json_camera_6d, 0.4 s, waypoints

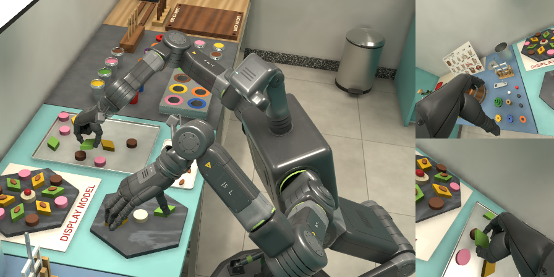R -370 11 1734, -8 80 60, -96 -22 17, 17, tips 15 23 124, 15 67 125, 7 43 69, -10 40 62, -21 39 56. L -145 159 1178, -7 80 60, 96 -10 25, 96, tips 15 12 123, 21 -106 124, 4 -106 125, -13 -107 122, -28 -104 102. Base. Camera 1139, 7 -80 -60
{"right": {"position": [-0.370, 0.011, 1.734], "rotation": [-0.271, 0.560, -0.783, -0.960, -0.221, 0.174], "gripper": 0.017, "thumb": [0.015, 0.023, 0.124], "index": [0.015, 0.067, 0.125], "middle": [0.007, 0.043, 0.069], "ring": [-0.010, 0.040, 0.062], "little": [-0.021, 0.039, 0.056]}, "left": {"position": [-0.145, 0.159, 1.178], "rotation": [-0.259, -0.593, 0.762, 0.963, -0.099, 0.250], "gripper": 0.096, "thumb": [0.015, 0.012, 0.123], "index": [0.021, -0.106, 0.124], "middle": [0.004, -0.106, 0.125], "ring": [-0.013, -0.107, 0.122], "little": [-0.028, -0.104, 0.102]}, "base": [0.000, 0.000, 0.000]}

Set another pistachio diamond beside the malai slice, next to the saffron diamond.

{"right": {"position": [-0.322, 0.069, 1.664], "rotation": [-0.098, 0.586, -0.805, -0.992, -0.118, 0.035], "gripper": 0.002, "thumb": [0.015, 0.027, 0.123], "index": [0.015, 0.061, 0.124], "middle": [0.007, 0.043, 0.069], "ring": [-0.010, 0.041, 0.061], "little": [-0.021, 0.040, 0.056]}, "left": {"position": [-0.145, 0.158, 1.178], "rotation": [-0.259, -0.593, 0.762, 0.963, -0.098, 0.251], "gripper": 0.096, "thumb": [0.015, 0.012, 0.123], "index": [0.021, -0.106, 0.124], "middle": [0.004, -0.106, 0.125], "ring": [-0.013, -0.107, 0.122], "little": [-0.028, -0.104, 0.102]}, "base": [0.000, 0.000, 0.000]}
